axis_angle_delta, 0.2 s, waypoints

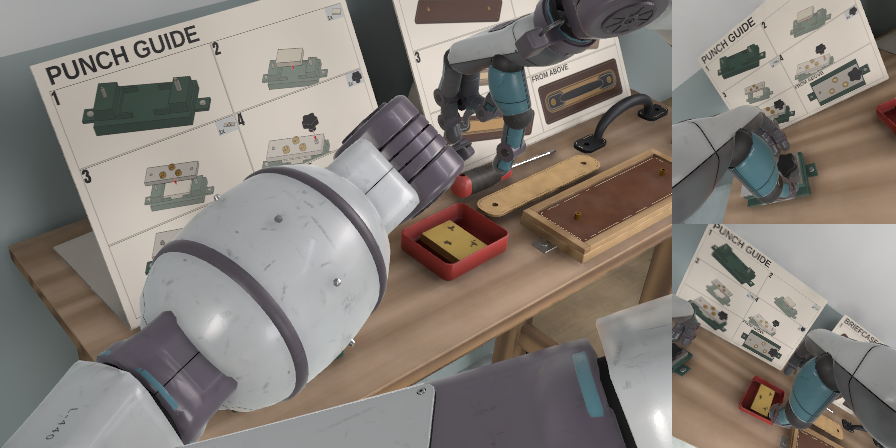R 635 -91 936, 0 -1 -100, 100 3 0, 35, tips 21 20 153, 22 96 155, 9 54 93. L 630 139 831, 0 0 -100, -97 -25 0, 49, tips 22 -23 153, 33 -92 154, 9 -93 155. Camera 36 544 1442, 65 -48 -59, -58 -81 2

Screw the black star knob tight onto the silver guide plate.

right position: 0.0 -0.1 -0.1; rotation: 0.49 0.48 -0.73 0.1; gripper: 3.6; thumb: 0.0 0.1 0.0; index: 0.0 0.1 0.0; middle: 0.0 0.0 0.0
left position: 0.0 -0.2 -0.1; rotation: 0.00 0.00 1.00 10.4; gripper: 3.9; thumb: -0.1 -0.5 0.0; index: 0.1 0.5 0.0; middle: 0.0 0.5 0.0
